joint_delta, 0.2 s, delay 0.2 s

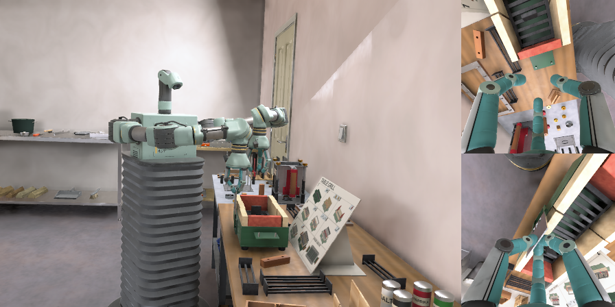R joints 91 -7 -82 66 -136 122 149, 514 114 183, 1 -2 -100, 46 89 -1, 0, tips 0 -9 146, 5 3 146, -5 3 146. L joints 118 62 -105 124 -110 111 -81, 385 303 239, 0 0 -100, -26 -97 0, 47, tips 0 32 146, 27 -16 147, -27 -16 146. Torso joints 355. Base. Camera 1809 -721 517, -84 52 -12, 52 85 4

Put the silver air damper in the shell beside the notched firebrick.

R489487496477496487497530t500524484i472485474m530483474 L500500500500500500500499t500501500i500500500m500500500 B500500500
